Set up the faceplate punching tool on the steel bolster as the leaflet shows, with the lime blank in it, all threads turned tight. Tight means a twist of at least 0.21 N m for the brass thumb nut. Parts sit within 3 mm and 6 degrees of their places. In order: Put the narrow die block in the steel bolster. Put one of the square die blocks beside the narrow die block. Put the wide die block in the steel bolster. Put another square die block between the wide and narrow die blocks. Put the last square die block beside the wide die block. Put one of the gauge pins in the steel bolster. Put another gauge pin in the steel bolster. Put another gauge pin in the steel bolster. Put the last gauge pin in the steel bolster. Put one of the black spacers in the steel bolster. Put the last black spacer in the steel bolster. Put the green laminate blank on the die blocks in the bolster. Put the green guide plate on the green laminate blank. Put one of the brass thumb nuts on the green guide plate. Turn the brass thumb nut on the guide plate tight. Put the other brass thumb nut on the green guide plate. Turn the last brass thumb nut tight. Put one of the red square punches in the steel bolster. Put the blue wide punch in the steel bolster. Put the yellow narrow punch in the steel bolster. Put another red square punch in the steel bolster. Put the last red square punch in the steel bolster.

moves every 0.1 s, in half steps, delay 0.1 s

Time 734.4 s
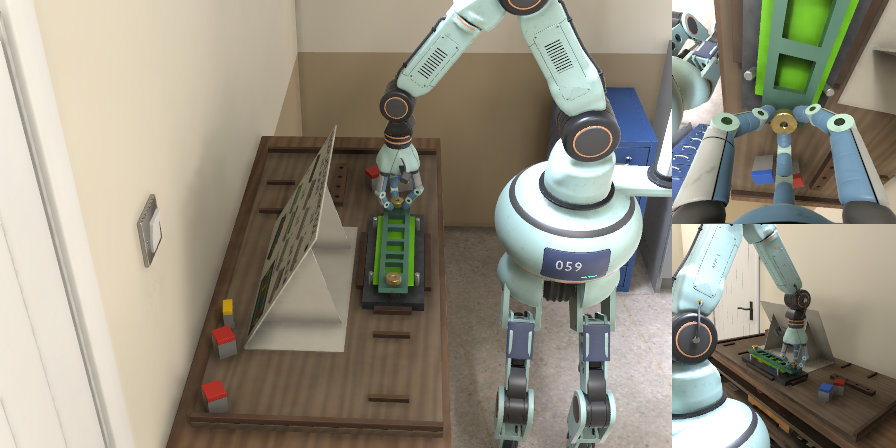C534 R523768673500600500412500548022t500481647i516511646m484510647e579640663

R500498497499614501500i484485489
R500500497499612501500
R500500497500612500500
R500498497500612500500
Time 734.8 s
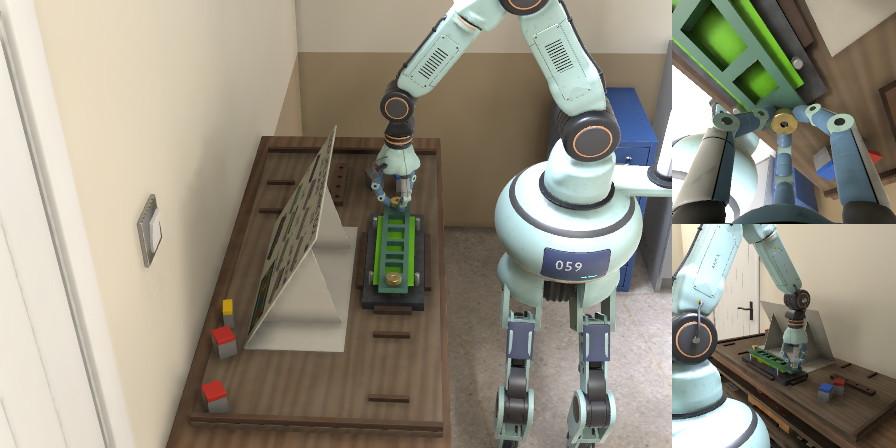C534 R523768673500600500478500598022t500481647i516511647m484511647e579640663

R500500497499614501500
R500500497499612501500
R499498499500614500500m517485489
R499500499499612499500
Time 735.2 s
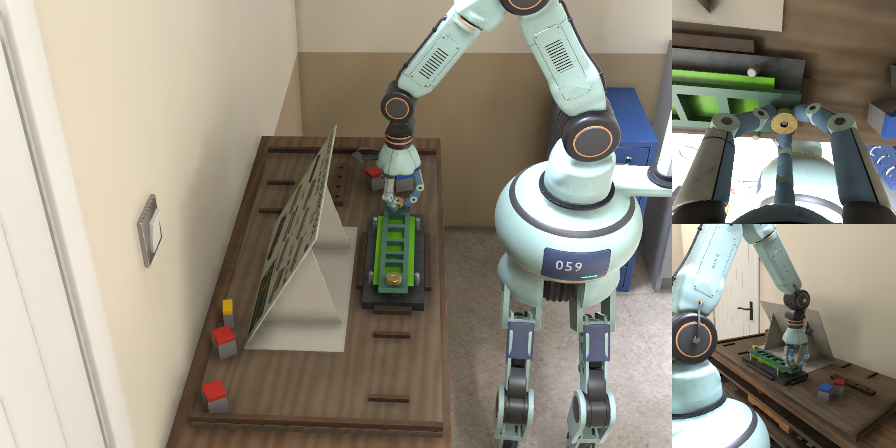C534 R523768672500600500558500581022t500481647i517510647m484511646e580640663

R499500499499612501500
R499498499500604500500
R499500499500566500500
hold
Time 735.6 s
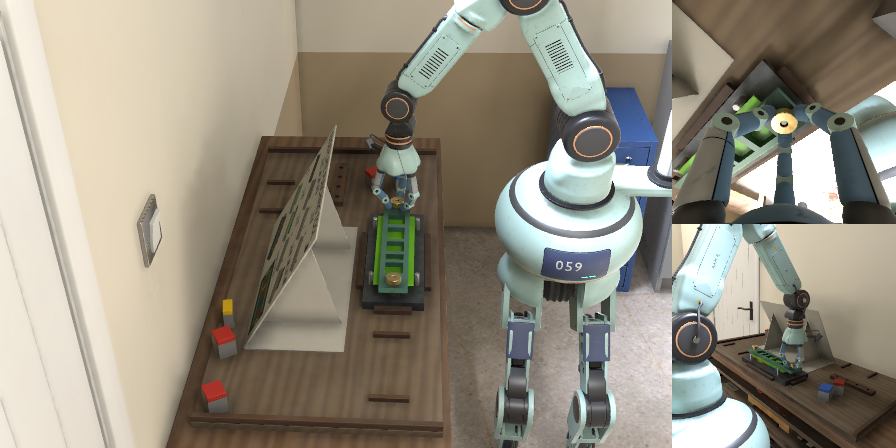C534 R523768672500600500599500513022t500481647i517510647m485510646e579640663

Ri482487489m515485489
hold
Rt500513494i486490492m512489492
Rt500504498i495496498m504496498
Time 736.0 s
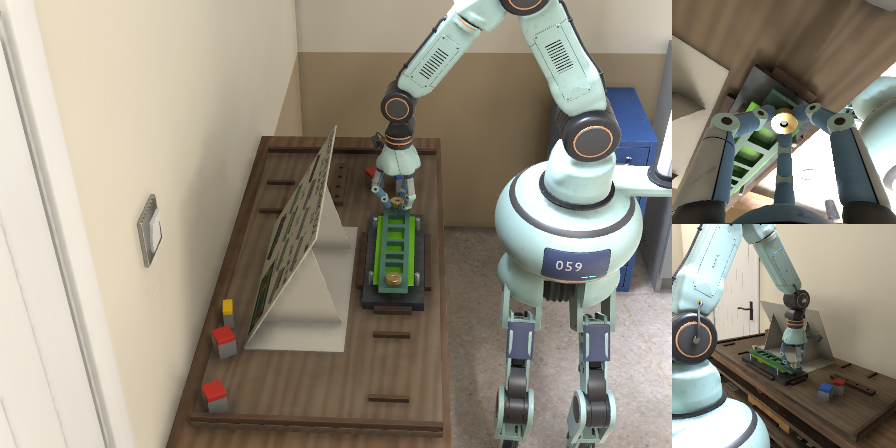C534 R523768672500600500600500502022t500481647i517510647m484510646e579640663

Rt500499500i501500500m499501500
Rt500497500i503501500m498502500
R500500500t500495500i504502500m496502500
Rt500493500i506503500m493503500
Rt500495500m494502500
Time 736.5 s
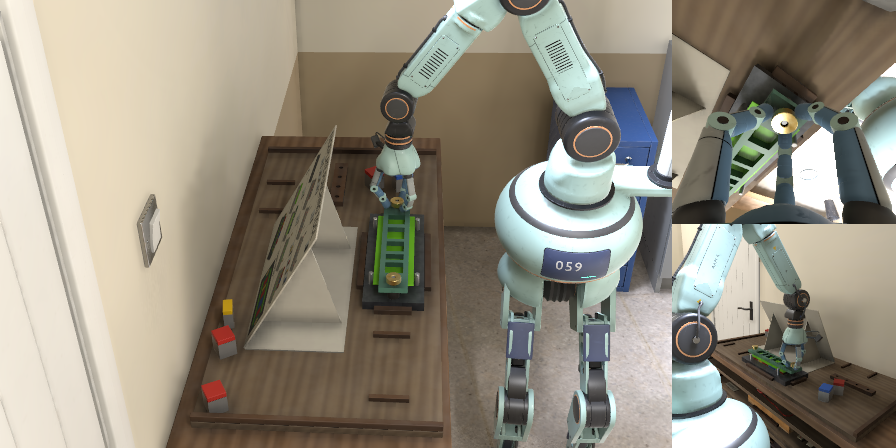C534 R523768672500600500600500502031t500476647i521512647m481512646e580640663

Ri502501500m497501500
R500500500500492500500t500500499m499500500
R500500500500454500500
R500500500500412500500
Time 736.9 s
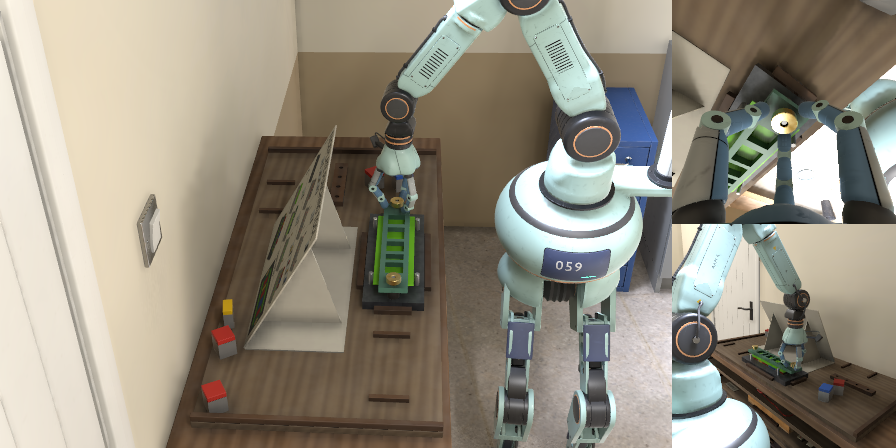C534 R523768672500600500600500509038t500473647i524514647m477514647e580640663

R500500500500392500500
R500500500501388499500
R500500500501388499500
R500500500500388500500
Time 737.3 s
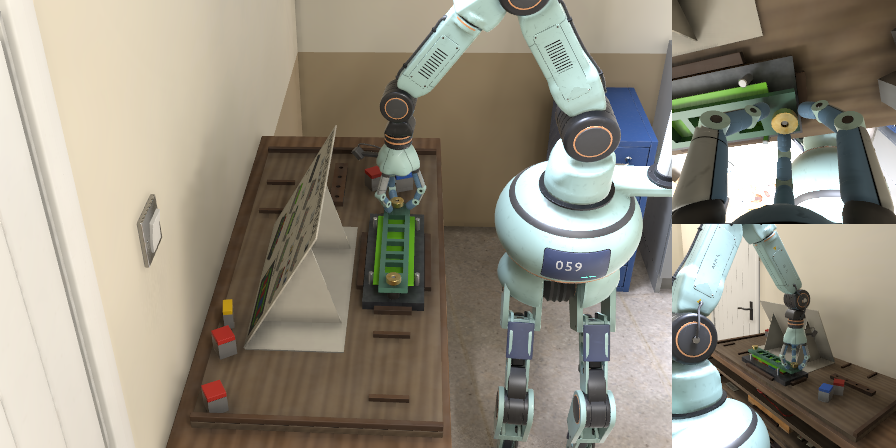C534 R523768672500600500571500570038t500473646i524514647m477514647e579640663

R500500500500388500500
R500500500500388500500
R500500500500388500500
R500500500500388500500
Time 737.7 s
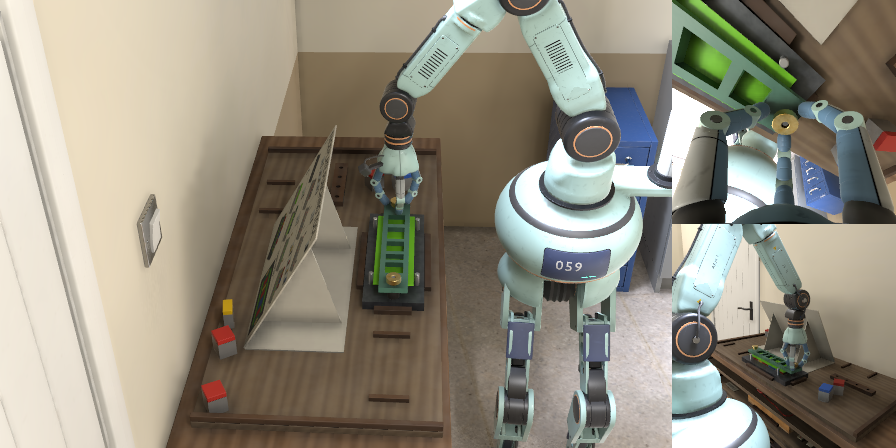C534 R523768672500600500494500600038t500473646i524514647m477514647e579640663

R500500500500388500500
R500500500500388500500
R500500500500386500500
R500500500500388500500
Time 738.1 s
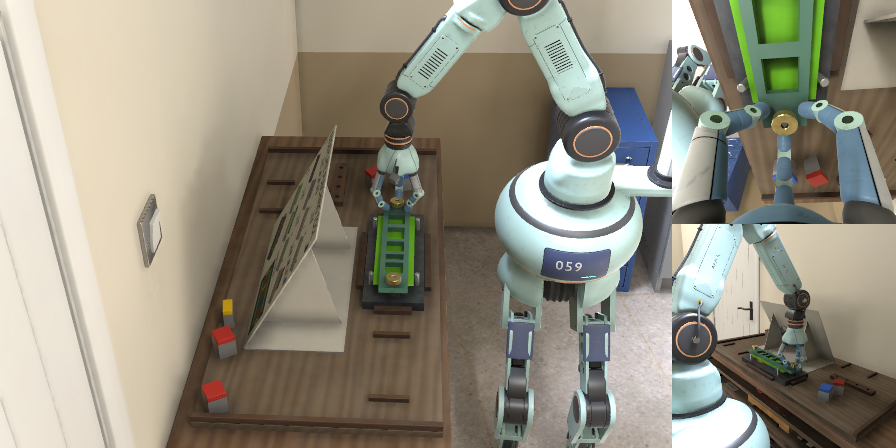C534 R523768672500600500422500562038t500473646i524514647m477514647e579640663

R500500500501388501500
R500500500501388501500
R500500500500386500500
R500500500501388499500
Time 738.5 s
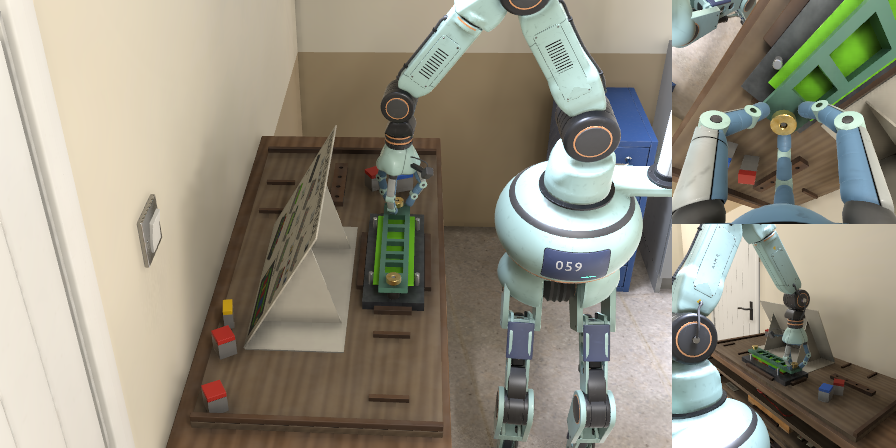C534 R523768672500600500404500472038t500473646i524514647m477514647e580640663

R500500500501388499500
R500500500500388500500
R500500500500388500500
R500500500501386501500
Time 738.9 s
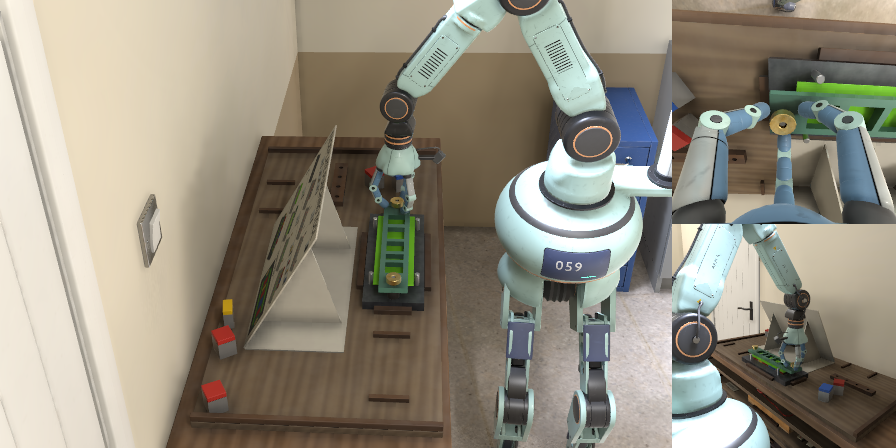C534 R523768672500600500448500415038t500473646i524514647m477514647e579640663

R500500500501388501500
R500500500500388500500
R500500500501388499500
R500500500501394501500t500504500i495497499m504497500
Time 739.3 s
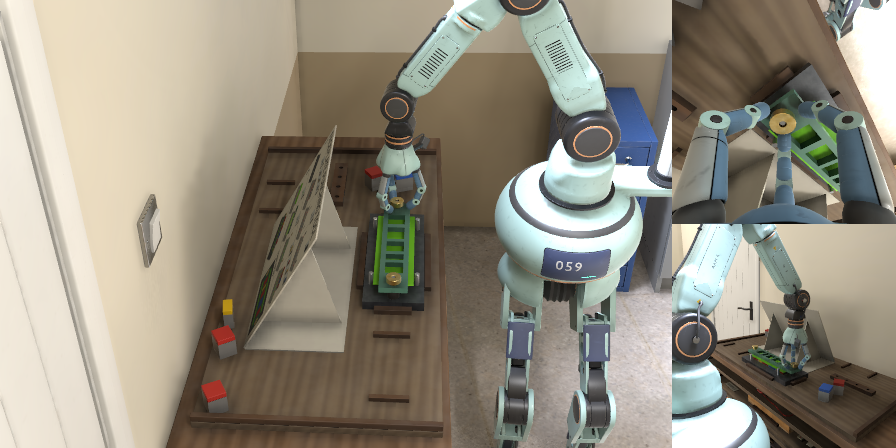C534 R523768672500600500539500408038t500473646i524514647m477514647e579640663

R500500500500434500500
R500500500500476500500t500504500i495497500m504497500
Rt500504500i496498500m504497500
Rt500504500i496498500m504498500
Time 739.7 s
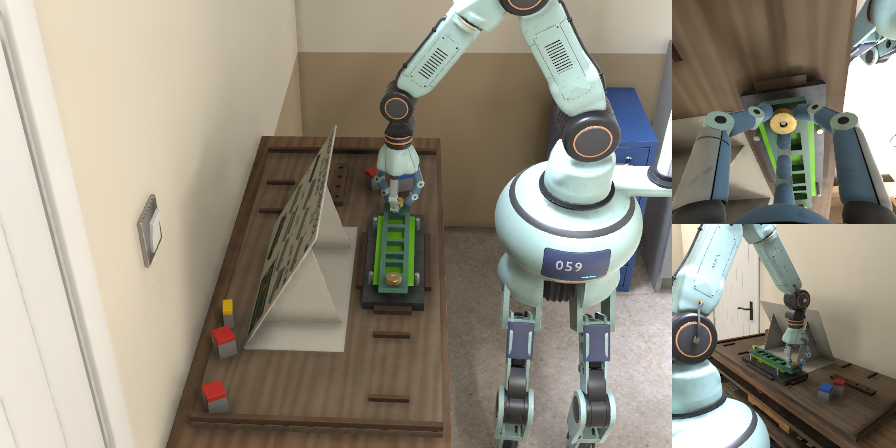C534 R523768672500600500573500431029t500477646i519511647m481511647e579640663

Rt500504500i498499500m504498500
Rt500502499i496498498m504498498
Rt500508496i489494494m511494494
Rt500513494i482490490m517490490
Rt500515493i481489489m518489489
R500498500500508500500i482489490m517489490
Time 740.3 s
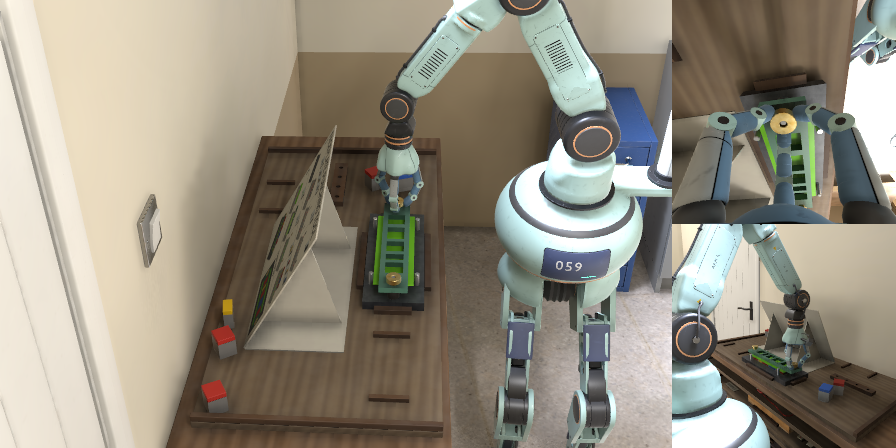C534 R523768672500600500572500431024t500479646i517510646m483510646e579640663

R500498500500548500500
R500498500500590500500
R500498500500608500500
R500498500499610499500
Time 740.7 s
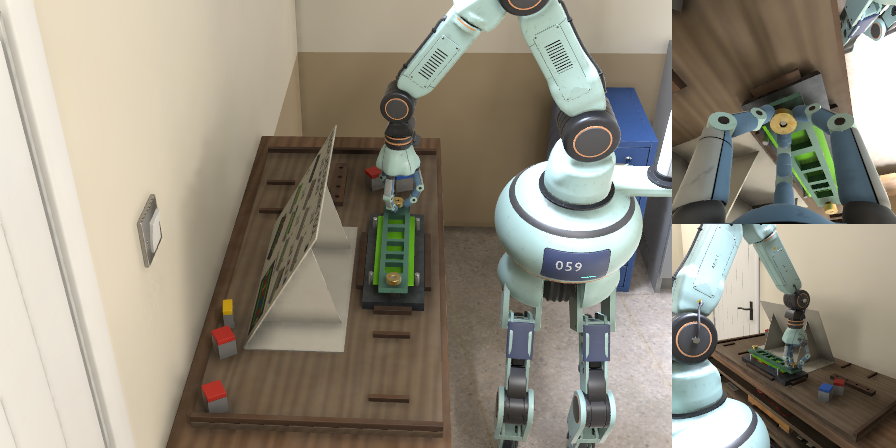C534 R523769672500600500553500415023t500480646i516510646m484510646e579640663

R500498500497612500500
R500498500499614501500
R503498500500612500500
R503498500499614499500
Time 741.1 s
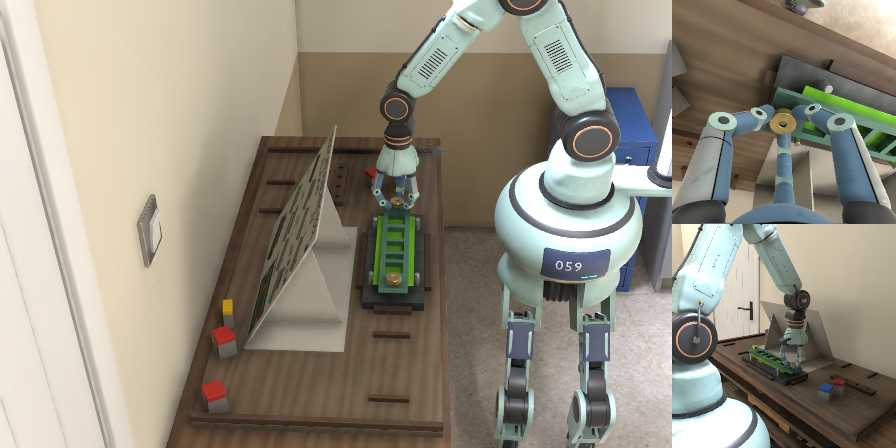C534 R523769672500600500463500407022t500480646i516510646m484509646e579640663

R503498500499612499500
R503498500500612500500
R501498499500614500500
R501498499497614500500i484488491m517488490
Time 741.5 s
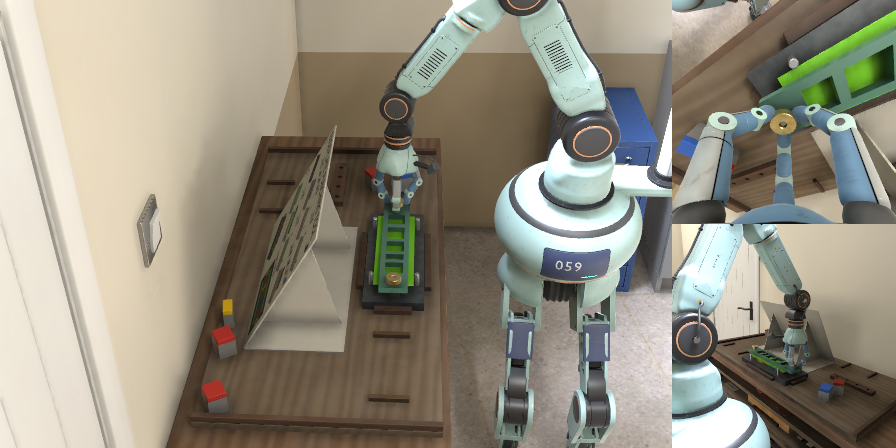C534 R523769672500600500406500466022t500480646i516510646m484510646e579640663

R503498497497612500500
R503498497500614500500
R503498497500612500500
R503498497500612500500
